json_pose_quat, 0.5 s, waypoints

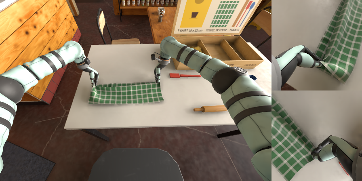R 556 -132 787, -75 -1 -66, 65 16 -74, 0, tips 10 34 104, 17 36 103, 3 41 107. L 525 243 788, -75 -1 -66, -61 38 69, 0, tips 13 -34 106, 18 -43 106, 3 -39 106. Base. Head 0 46. Camera 180 0 1281, 53 0 -85, 0 -100 0
{"right": {"position": [0.556, -0.132, 0.787], "rotation": [0.311, -0.591, -0.694, 0.270], "gripper": 0.000, "thumb": [0.010, 0.034, 0.104], "index": [0.017, 0.036, 0.103], "middle": [0.003, 0.041, 0.107]}, "left": {"position": [0.525, 0.243, 0.788], "rotation": [0.345, 0.509, -0.756, -0.225], "gripper": 0.000, "thumb": [0.013, -0.034, 0.106], "index": [0.018, -0.043, 0.106], "middle": [0.003, -0.039, 0.106]}, "base": [0.000, 0.000, 0.000], "head": [-0.001, 0.800]}

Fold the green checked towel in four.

{"right": {"position": [0.562, -0.134, 0.793], "rotation": [0.313, -0.597, -0.684, 0.279], "thumb": [0.014, 0.047, 0.099], "index": [0.016, 0.031, 0.101], "middle": [0.004, 0.034, 0.103]}, "left": {"position": [0.537, 0.245, 0.793], "rotation": [0.347, 0.522, -0.743, -0.236], "thumb": [0.014, -0.053, 0.099], "index": [0.017, -0.030, 0.101], "middle": [0.004, -0.033, 0.103]}}
